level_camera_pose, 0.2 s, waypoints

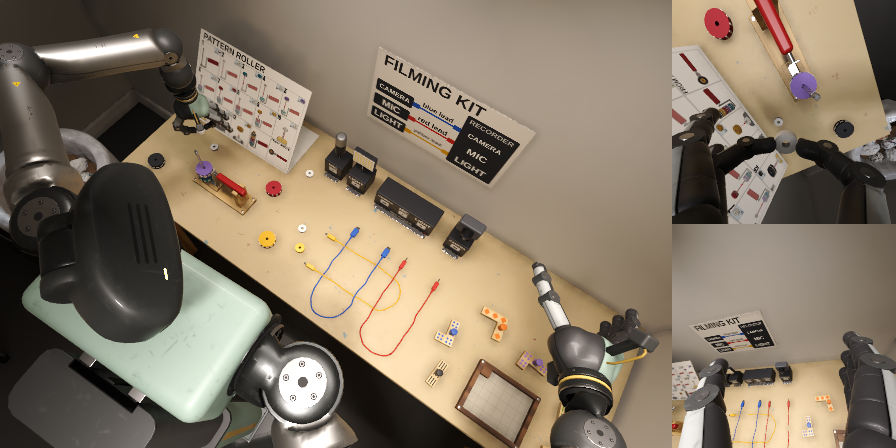R 405 617 147, 39 39 83, 85 20 -49, 126, tips 0 -75 145, 23 74 147, 0 74 147, -23 74 147. L -349 1018 730, 0 100 0, -94 0 -35, 19, tips 0 21 129, 23 -78 145, 0 -16 131, -23 -79 145. Base. Camera 1217, 4 92 39, 100 -4 0
R601654287539539583585520451126t500500500i500500500m500500500r500500500 L413754432500600500406500465019t500500500i500500500m500500500r500500500 B500500500

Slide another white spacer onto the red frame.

L411751430500600500418500442005t500494498i500499499m500509496
